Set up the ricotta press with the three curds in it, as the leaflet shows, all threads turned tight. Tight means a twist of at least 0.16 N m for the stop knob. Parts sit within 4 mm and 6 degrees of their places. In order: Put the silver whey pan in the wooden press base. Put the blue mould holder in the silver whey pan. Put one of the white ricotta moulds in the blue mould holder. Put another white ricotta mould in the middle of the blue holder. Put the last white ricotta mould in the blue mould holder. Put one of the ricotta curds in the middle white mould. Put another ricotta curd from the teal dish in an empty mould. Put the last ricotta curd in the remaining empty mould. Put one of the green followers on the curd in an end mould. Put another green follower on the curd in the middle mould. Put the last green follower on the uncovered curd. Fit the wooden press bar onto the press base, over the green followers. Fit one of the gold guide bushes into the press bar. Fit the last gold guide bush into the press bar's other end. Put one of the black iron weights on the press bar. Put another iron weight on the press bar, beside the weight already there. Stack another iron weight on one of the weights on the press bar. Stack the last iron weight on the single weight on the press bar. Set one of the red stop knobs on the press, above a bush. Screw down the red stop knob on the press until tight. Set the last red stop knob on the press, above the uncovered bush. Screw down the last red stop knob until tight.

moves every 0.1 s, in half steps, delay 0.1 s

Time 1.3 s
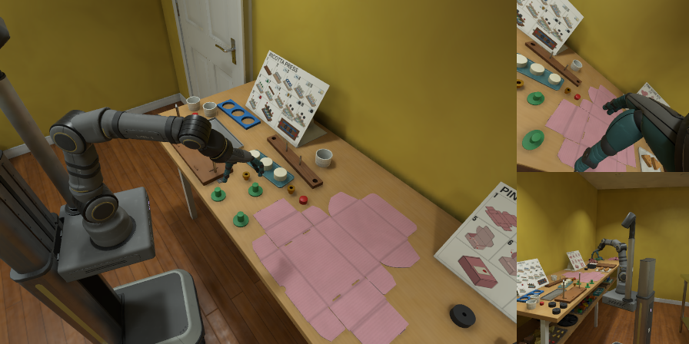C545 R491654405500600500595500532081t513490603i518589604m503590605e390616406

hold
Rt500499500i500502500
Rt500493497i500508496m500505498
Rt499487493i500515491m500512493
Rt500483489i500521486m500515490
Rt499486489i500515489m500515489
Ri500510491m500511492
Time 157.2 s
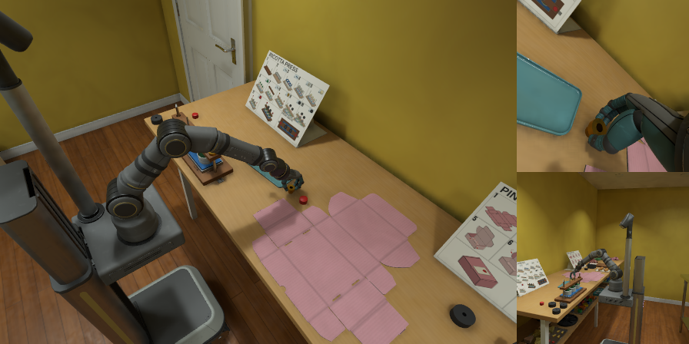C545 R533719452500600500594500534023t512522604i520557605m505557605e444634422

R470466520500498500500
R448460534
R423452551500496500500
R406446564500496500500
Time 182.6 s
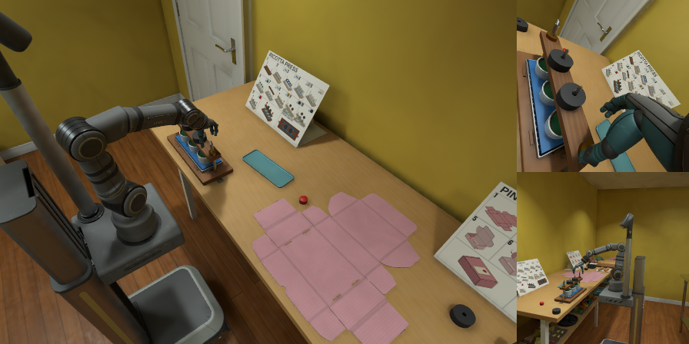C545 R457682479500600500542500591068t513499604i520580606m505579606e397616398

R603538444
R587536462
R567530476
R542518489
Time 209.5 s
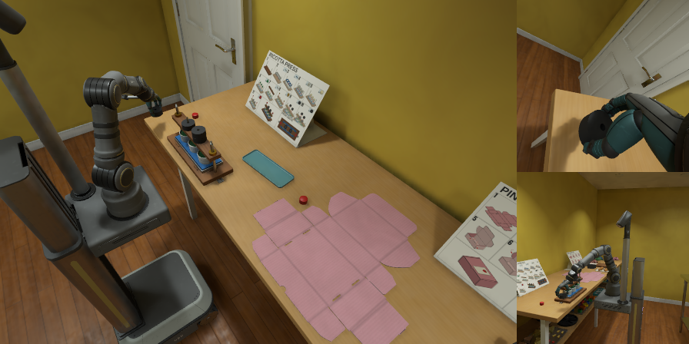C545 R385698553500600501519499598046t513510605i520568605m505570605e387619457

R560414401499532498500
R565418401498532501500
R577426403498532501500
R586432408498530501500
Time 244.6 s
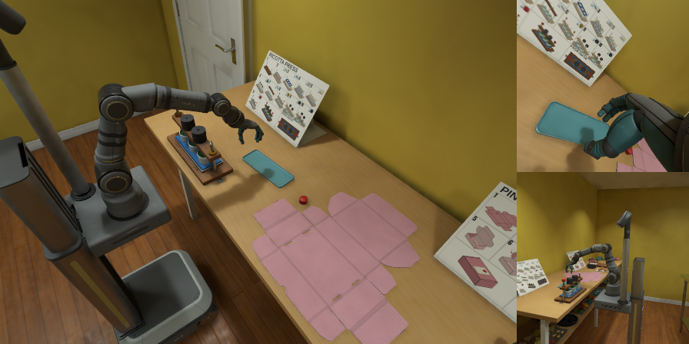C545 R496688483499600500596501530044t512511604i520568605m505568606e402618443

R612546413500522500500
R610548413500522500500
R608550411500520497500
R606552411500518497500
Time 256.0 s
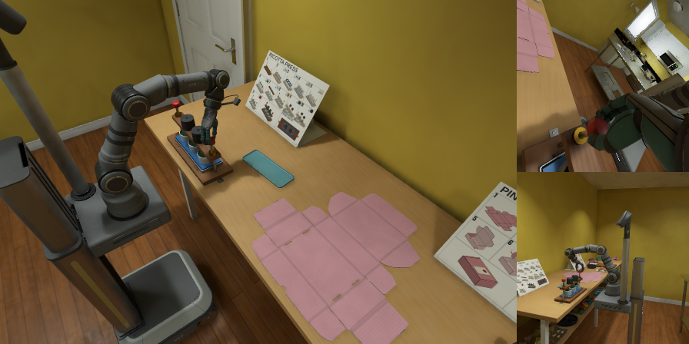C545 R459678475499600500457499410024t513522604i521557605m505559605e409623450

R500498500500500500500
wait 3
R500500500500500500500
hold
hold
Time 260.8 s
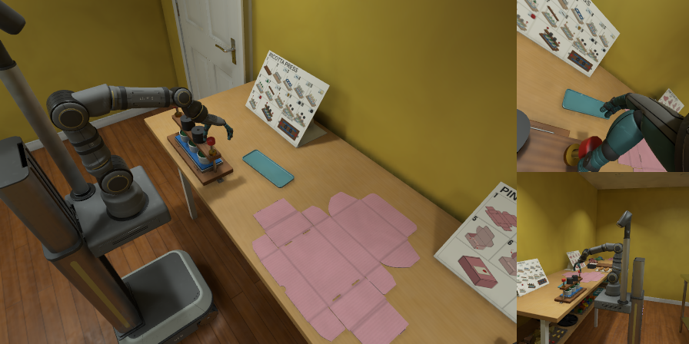C545 R465678479500600500599500516076t511491603i520580605m506579606e376615429

R530502502t502506501
R530500490t499505501
R525500480t497505501
R521500471t495506501
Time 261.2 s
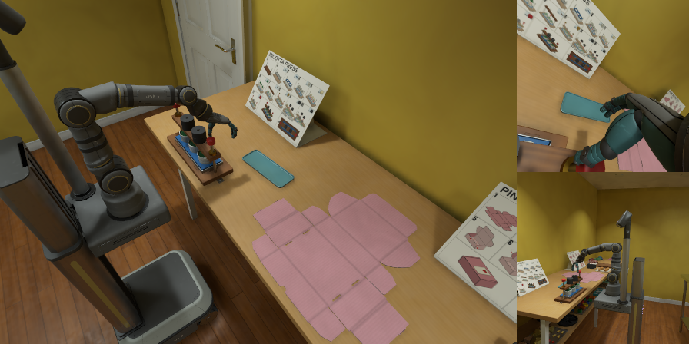C545 R469678481500600500599500516072t518495604i520580605m506579606e380615431

R510500464t492505501
R501502462t490503500
R487502464t489499500
R478504472t486493499
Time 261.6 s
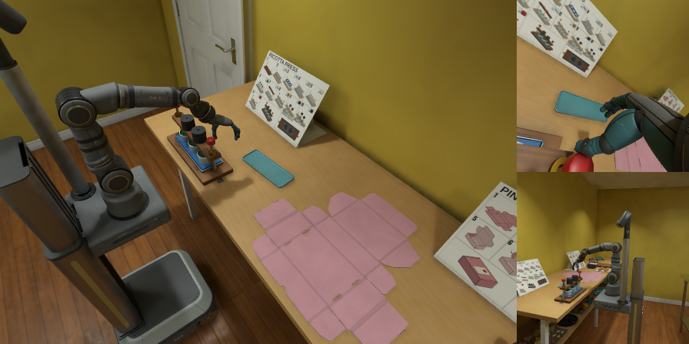C545 R472678477500600501599500515060t523507605i520580605m506579606e380615431

R469504483t486488498
R466504499t489482498
R468502514t496481497
R477502526t501485498
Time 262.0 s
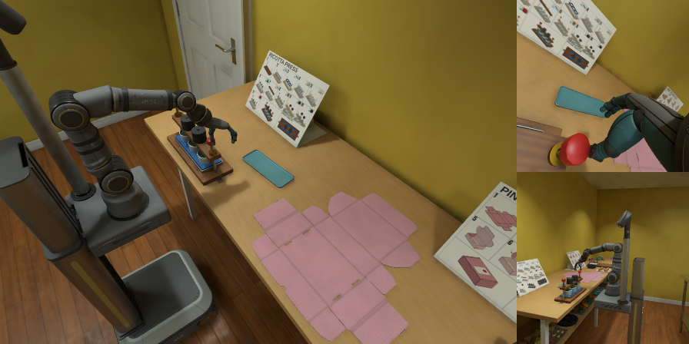C545 R468678473500600501599500515061t505506604i520580605m506579606e376615428

R489500531t505491499
R499500531t507496500
R510500530t507500501
R518502524t506503501
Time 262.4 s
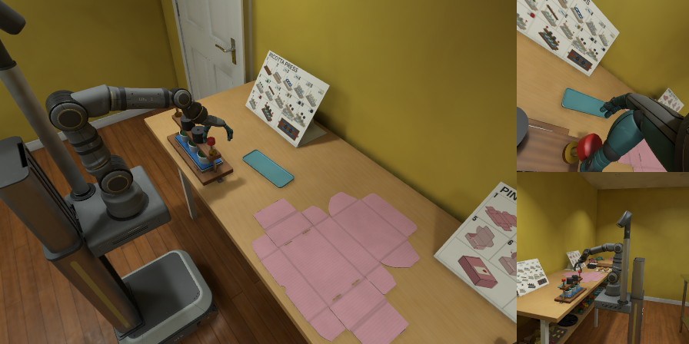C545 R465678478500600500599500516076t507491602i520580605m506579606e376615429

R527502515t505505501
R530500502t503506501
R530500490t501506501
R528500481t498506501
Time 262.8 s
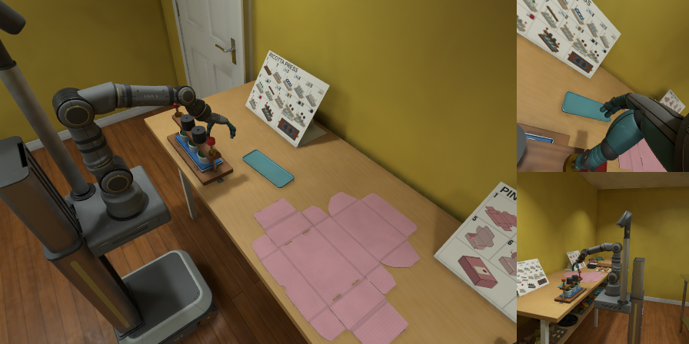C545 R468679481500600500599500516074t516493603i520580605m506579606e379615431

R520500480t496506501
Rt493506501
hold
Rt489504500
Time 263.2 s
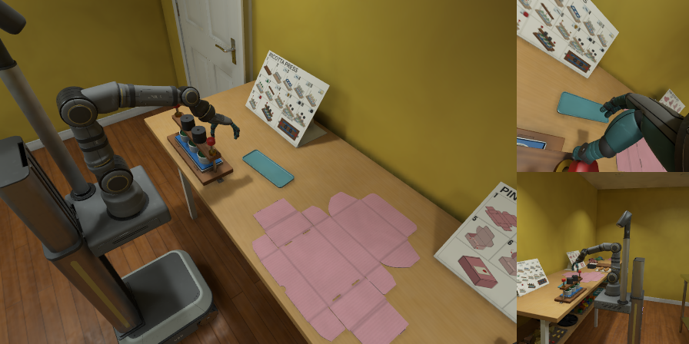C545 R471678479500600500599500515069t522498604i520580605m506579606e381615432

Rt487502500
Rt485499499
Rt485497499
Rt487494498
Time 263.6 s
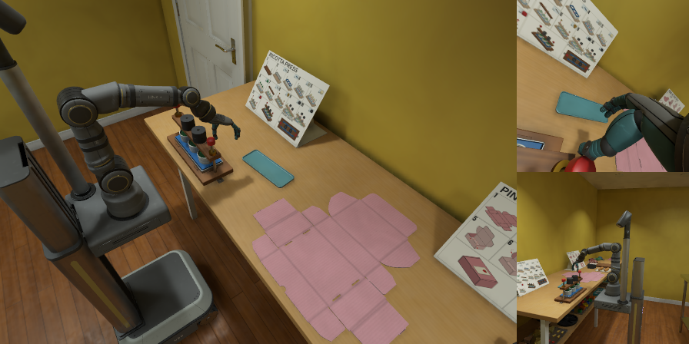C545 R472678479500600500599500515061t516506605i520580605m506579606e381615432

Rt490491498
R498502497t493489498
Rt496487498
Rt498486498
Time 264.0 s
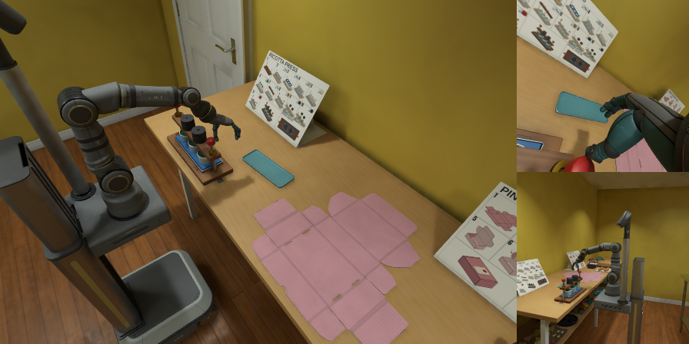C545 R472678479500600500599500515060t507507604i520580605m506579606e381615432

Rt500485498
R495502491t501484498
R494502479t502483497
R490502470t503482497
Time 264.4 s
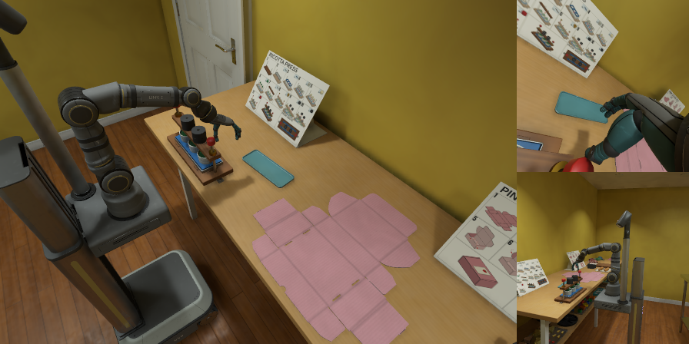C545 R473678479500600500599500516062t507506605i520580605m506579606e381615432

R483504468t502481496
R474504472t502480496
R466502486t504480496
R466500499t507485496
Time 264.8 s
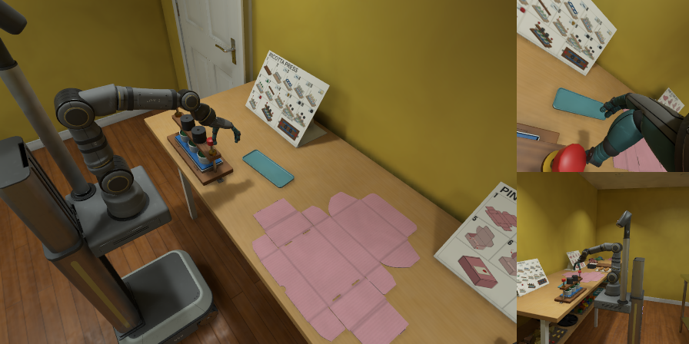C545 R471679474500600500599500516068t507500604i520580605m506579606e378615430

R470500510t508493498
R479502519t505501500
R487500525t501510503
R495500529t499512503
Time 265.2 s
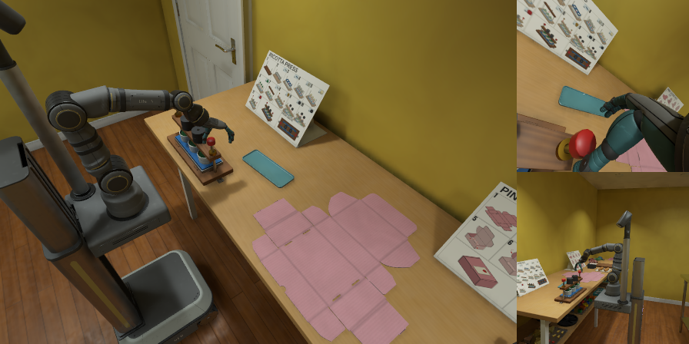C545 R466679475500600500599500516081t514487601i520580605m506579606e375615428

R504500532
R515500526t499507502
R524500522t500507502
R530502510t500509502
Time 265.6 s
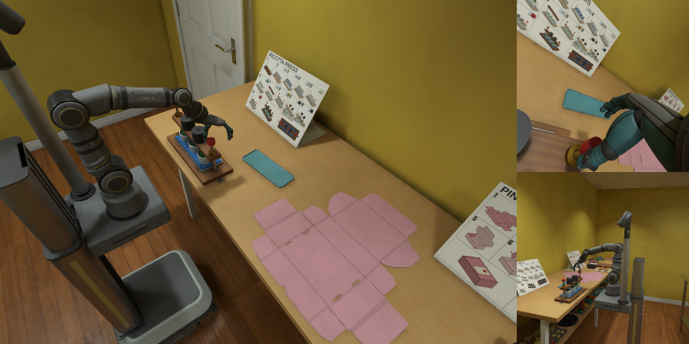C545 R465679479500600500599500516074t512494603i520580605m506579606e376615430

R533500497t500510501
R532502483t498511501
R526500472
R516502465t493507500
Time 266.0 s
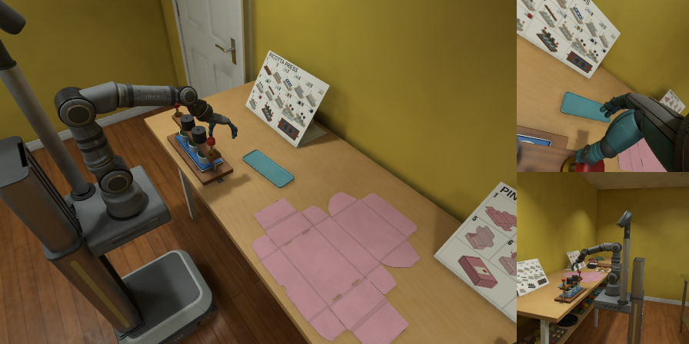C545 R470679481500600500599500515068t518499605i520580605m506579606e380615432

R505502461t490504500
R495504464t487499500
R484504469t487494499
R474504480t490488499
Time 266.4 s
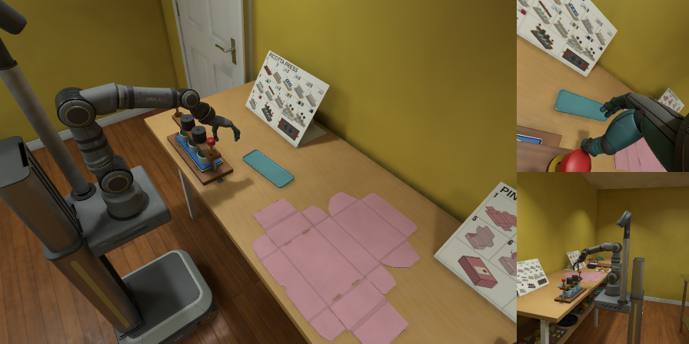C545 R471679476500600501599500515055t516512605i520580605m506579606e379615431

R469502493t495486498
R471500508t500486499
R476500518t503489499
R485500527t506492499
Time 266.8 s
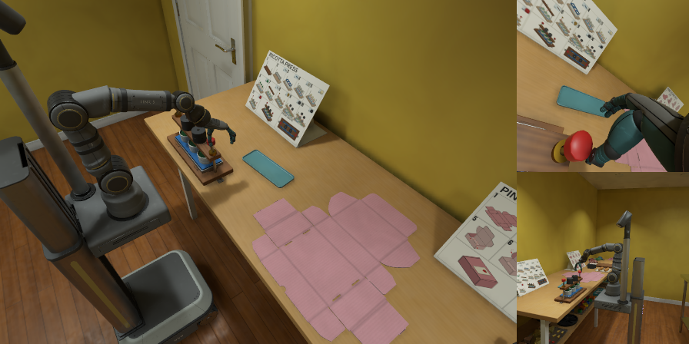C545 R467679474500600500599500516066t504501604i520580605m506579606e375615429

R494500532t508496500
R504500532t508499501
R515500529t508502501
R525500519t507504501
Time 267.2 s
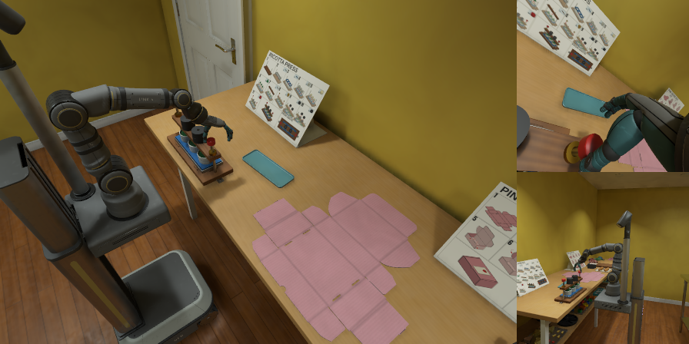C545 R465679478500600500599500516075t509492603i520580605m506579606e376615429

R530502510t504506501
R530500497t501506501
R529500485t499506501
R523500474t497506501
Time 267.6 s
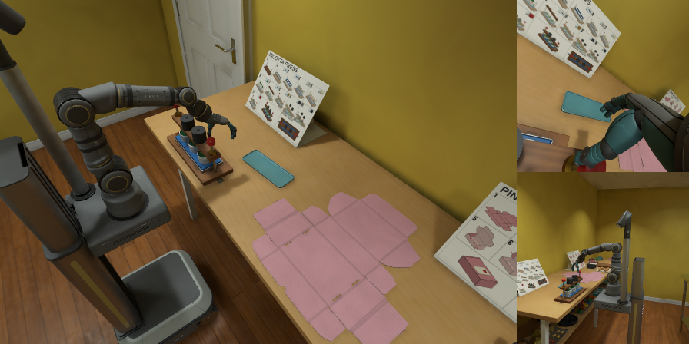C545 R469679481500600500599500516072t518495604i520580605m506579606e379615432

R516500468t494506501
R505502464
R493502462
R483504468t488496500
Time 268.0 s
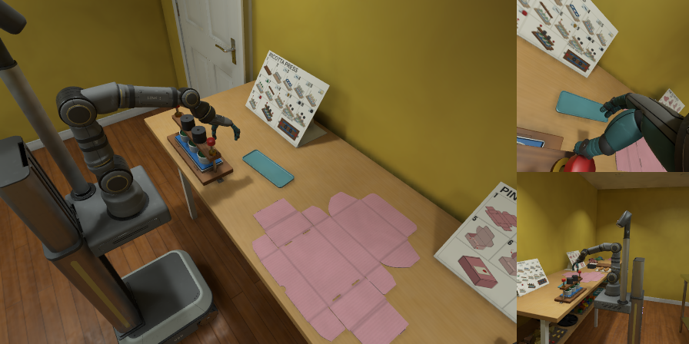C545 R472679478500600501599500515062t524505605i520580605m506579606e380615432

R473504478t486491499
R467506493t487485498
R466504506t491481497
R472502519t498483497
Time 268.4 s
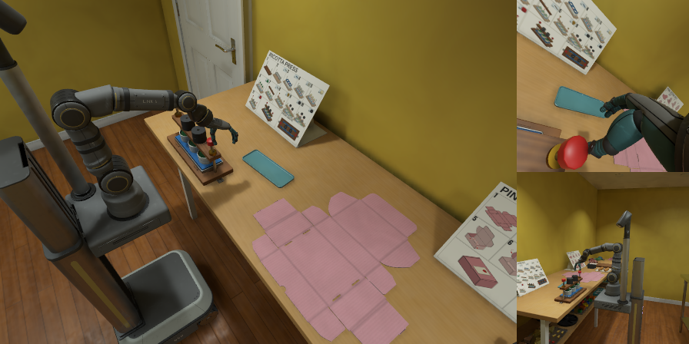C545 R469679473500600500599500515058t507509605i520580605m506579606e376615429

R481500527t503487498
R492500532t506493499
R504502532t507497500
R511502527t506504502
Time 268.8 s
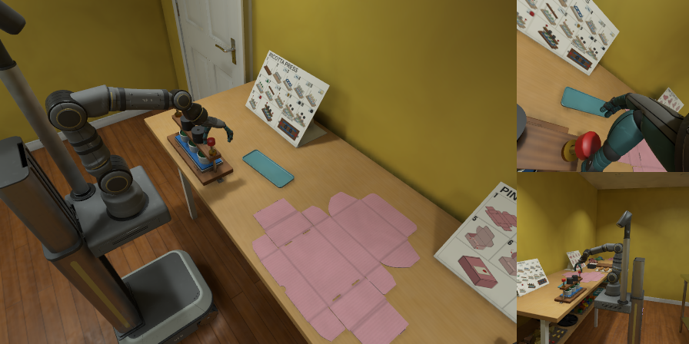C545 R465679477500600500599500516076t506492602i520580605m506579606e375615429

Rt505506502
R506500508t504508502
Rt503509502
Rt501508501
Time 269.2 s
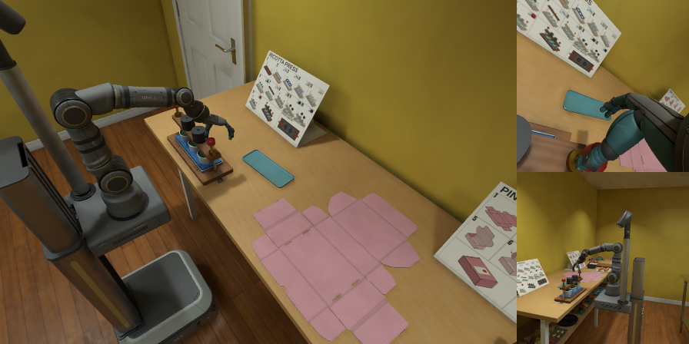C545 R466679480500600500599500516073t513494604i520580605m506579606e377615431

Rt500507501
R504500499t499507501
R513500500
R521498501t498505500
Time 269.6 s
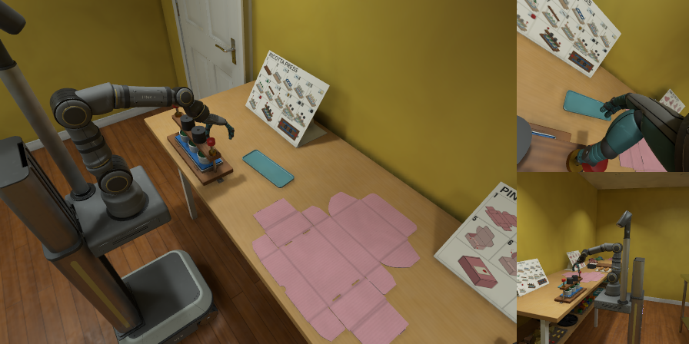C545 R466679481500600500599500516068t515499604i520580605m506579606e377615431

R530498497t497505500
R531500488t496505500
R527500479t495504500
R520502470t493503500
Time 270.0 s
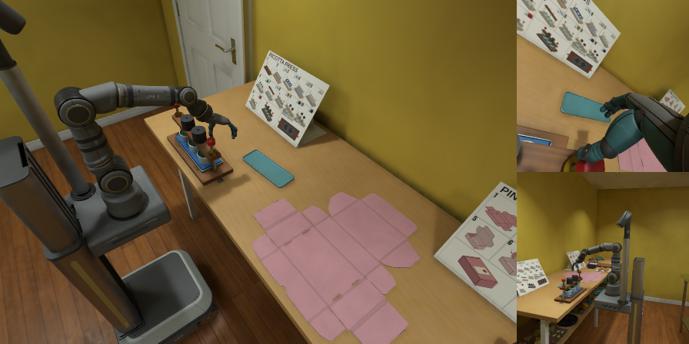C545 R469679481500600500599500515066t518501604i520580605m506579606e380615432

R509502463t490501500
R498502461t488498500
R486504465t487493499
R476504476t489489499
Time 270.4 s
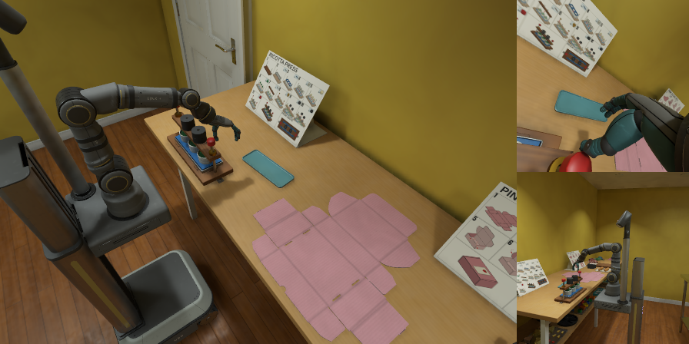C545 R472679476500600501599500515057t516510605i520580605m506579606e379615432

R471502489t494486498
R471502502t500488498
R475500514t503491499
R480500523t505494500
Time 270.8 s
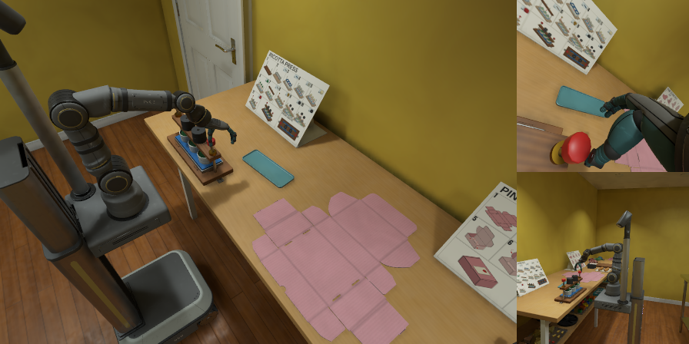C545 R468679473500600500599500516068t504499604i520580605m506579606e376615429

R489500529t506497500
R500502533t507500501
R510502530t507503501
R518500527t506505501
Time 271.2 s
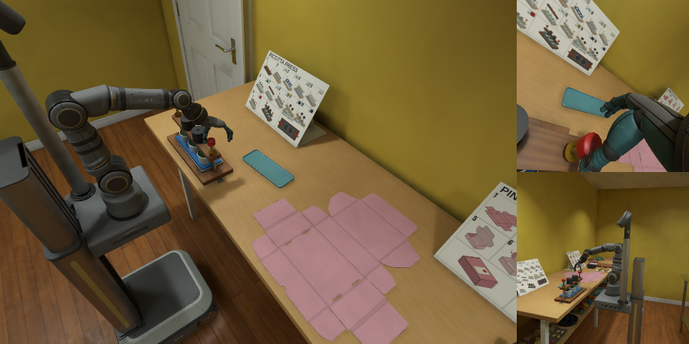C545 R465679477500600500599500516075t508492603i520580605m506579606e375615430

R518500517t505507501
Rt502507501
Rt500506501
hold
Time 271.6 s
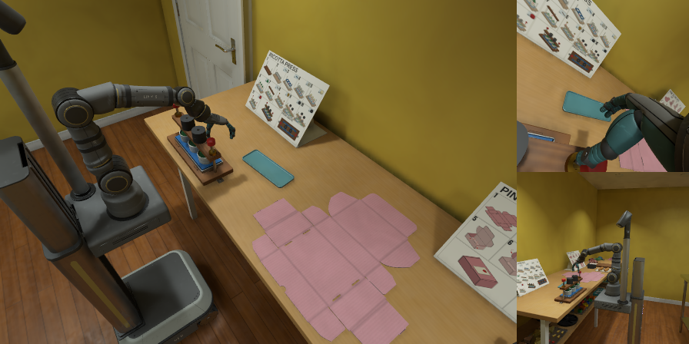C545 R467679481500600500599500516070t516497604i520580605m506579606e378615432

Rt498504501
hold
R504500499t497503500
R510500497t496503500
R515500496
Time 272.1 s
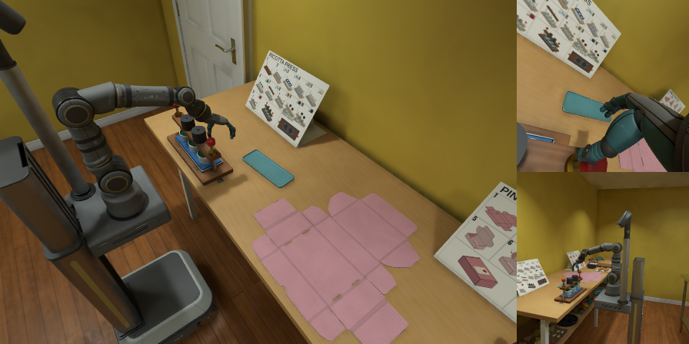C545 R467679481500600500599500516067t516500605i520580605m506579606e378615432

R516500495t495502500
R518500494
R517500489t494504500
R517500487t493505500
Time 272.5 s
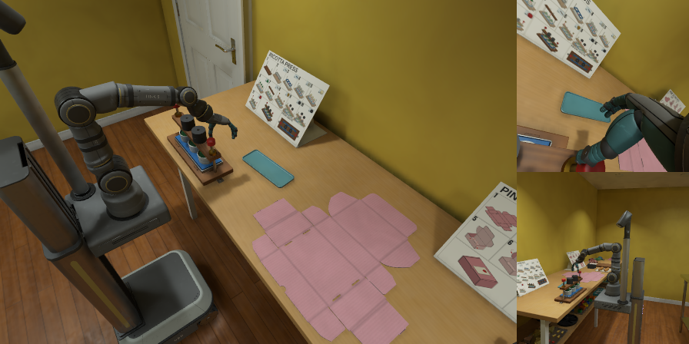C545 R469679481500600500599500515070t516497604i520580605m506579606e380615432

R515500483t491506501
R515500481t489508501
R511502479t487505500
R507500477t485505500
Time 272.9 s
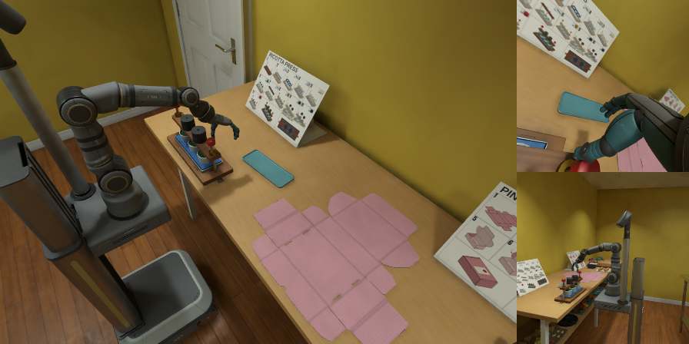C545 R471679480500600501599500515069t521498605i520580605m506579606e380615433

R503500498500500500500t483505499
R504500502500498500500
Rt480505499
R503500498t479506499
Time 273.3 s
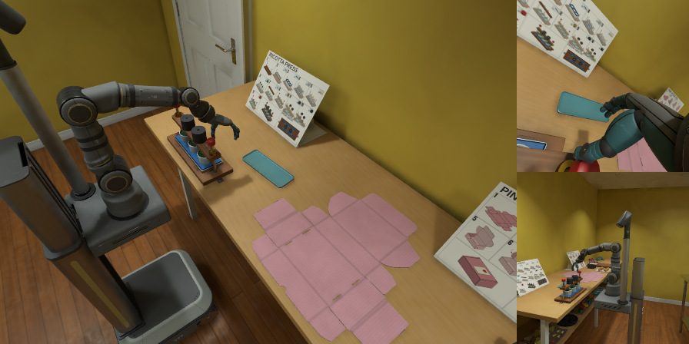C545 R471679480500600501599500514069t520498604i520580605m506579606e380615433

Rt479507498
Rt478507498
R505500494t489507500i500497500m500496500
R504498499498498501500t494507500i500491500m500491500
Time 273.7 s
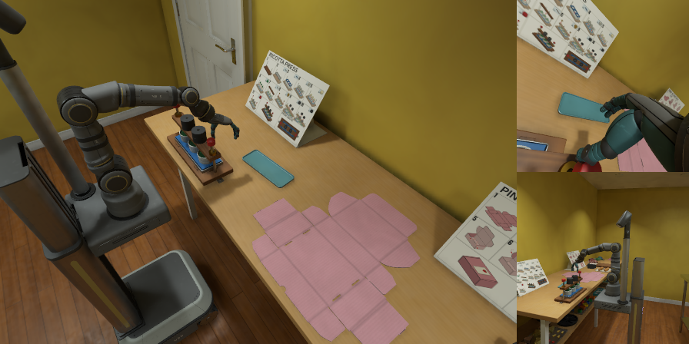C545 R471679481500600501599500514068t517499604i520580605m506579606e381615433

R504490505t495507500i500489500m500490500
R503472508t495506500i500496500m500495500
R494462502t498505500i500497500m500497500
R473460488500500500500t499505500
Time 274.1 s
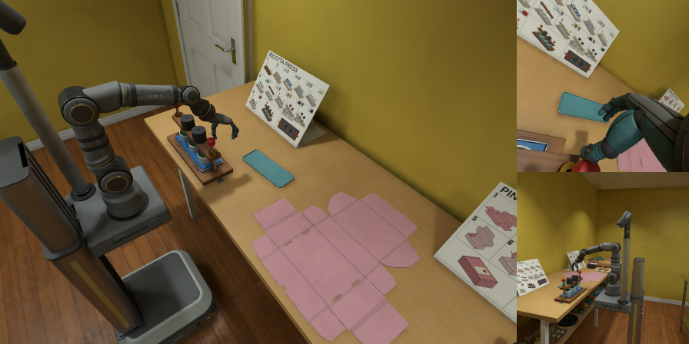C545 R471679481500600500599501514054t513504605i520571606m506570606e381615433

R449462474
R431464463t498498500
R428472459t495494500
R448516469t496495500
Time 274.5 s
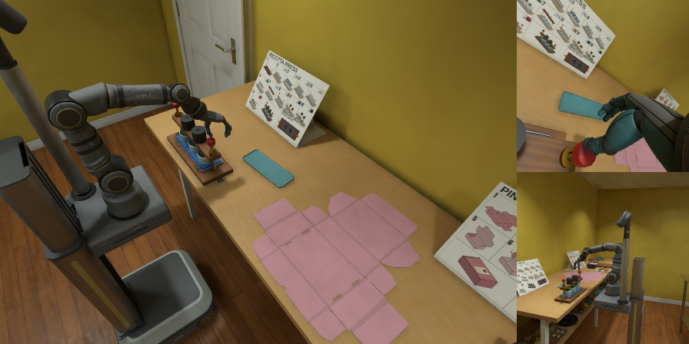C545 R463674477502600500599498514045t515511605i520569605m505569606e374615429

R476538486t499500500
R494536495
R499524498
R502512499
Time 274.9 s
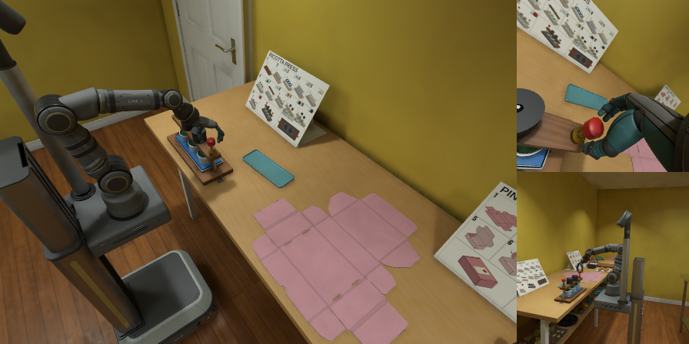C545 R458678474500600500599500514047t513510605i520569605m505569606e368617426

R503506500500500500500
R503502500
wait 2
R501498504t500503500i500496500m500496500
R502498509t500508500i500490500m500490500
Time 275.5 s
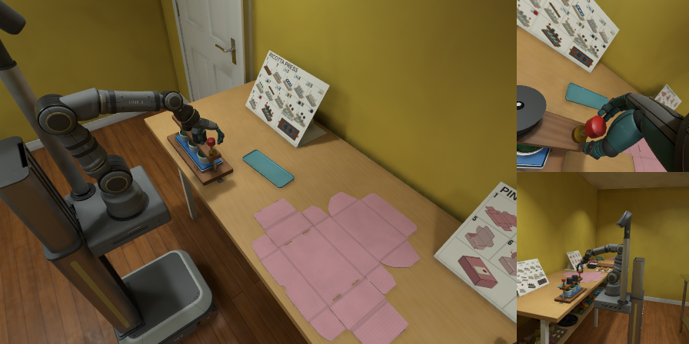C545 R458680474500600500599500514047t513510605i520569605m505569606e368617426

Rt500511500i500488500m500487500
Rt500511500i500492500m500494500
R501498502500508500500t500505499m500499499
R501498502500516500500m500497499
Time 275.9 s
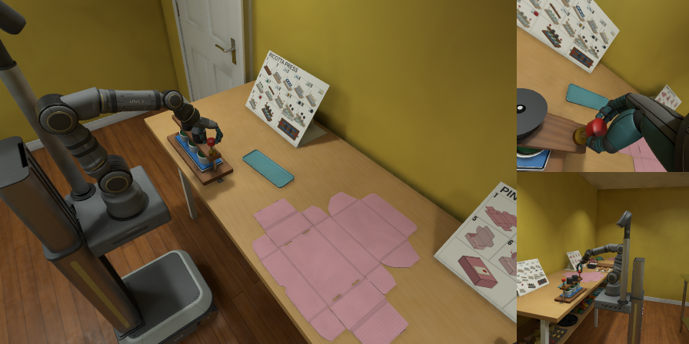C545 R459679475500600500599500514027t513519605i520559606m505559606e369616426

R501500502500530500500t501511497i499493498m500491497
R503500500500540500500t502521494i498488497m499486496
R500498500500546500500t504527490i498485495m499484494
R500498500500548500500
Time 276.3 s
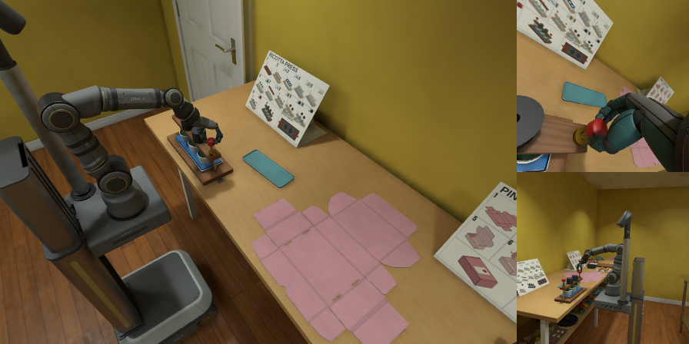C545 R459679475500600500600500501025t511521604i520557605m505558606e369616429

R500498500500550500500
R502498499500550500500t508526491
R502498499500548500500t508524491i497488496
R502498499500544500500t509522493i497489497m499486495
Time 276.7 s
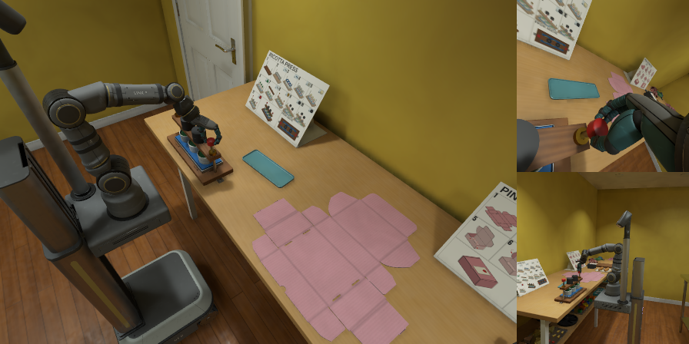C545 R459679476500600500597500474022t508522604i521556605m505558606e372616432

R500498497500532500500t510521493i498490497m499487495
Rt511519494m500488495
Rt511518495i498491498m500489496
hold
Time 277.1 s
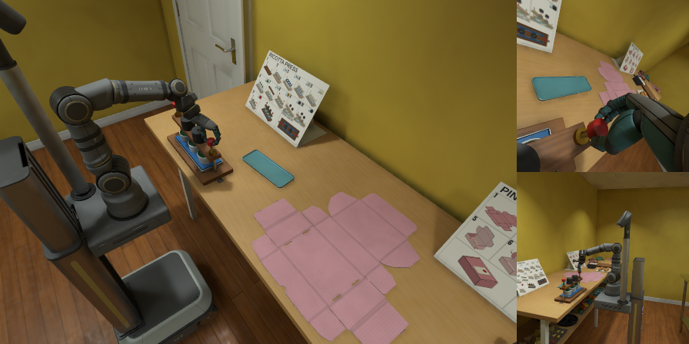C545 R459679476501600500590499456023t508522604i521556605m505558606e376615434

Rt511517495i497492498
R500498500t512516496m499490497
Rt506508499i499496499m499495499
Rt499500500i501500500m500499500
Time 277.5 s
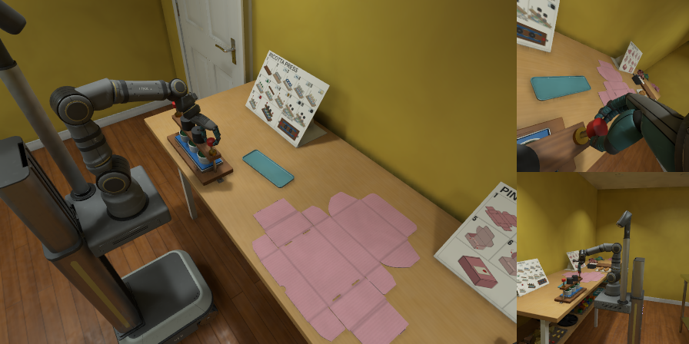C545 R459679475501600500590500455024t509521604i521557605m505558606e376615434

Rt499499500i500501500m500501500
Rt500499500i500501500m500501500
Rt501498500i500502500m500502500
Rt501497500i500502500m500502500
Rt502492500i499509500m500508499
Rt503488500i499513500m500512499
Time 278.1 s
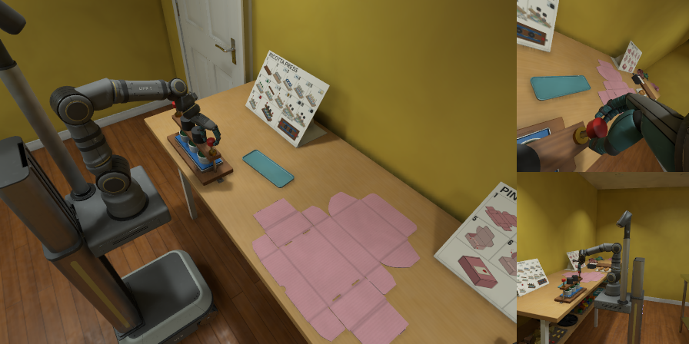C545 R458679476500600500589500455031t508518604i522560606m506562606e376615434

Rt503486500i499514499m500513499
hold
Rt502495500i499504500
hold
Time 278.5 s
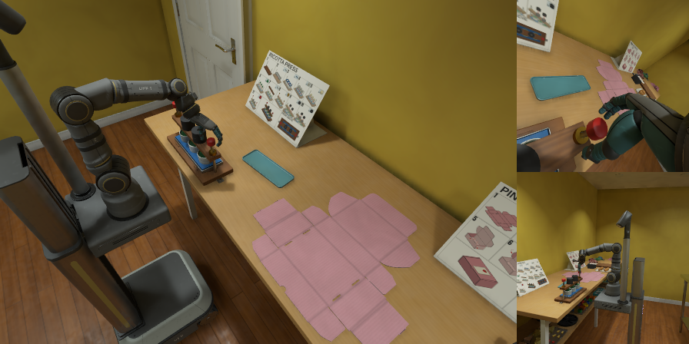C545 R458679476500600500589500455059t511504604i521575605m506575605e376615434

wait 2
R502492499500496500500
R502476499500488500500
R499458498500478500500
R496444498500466500500
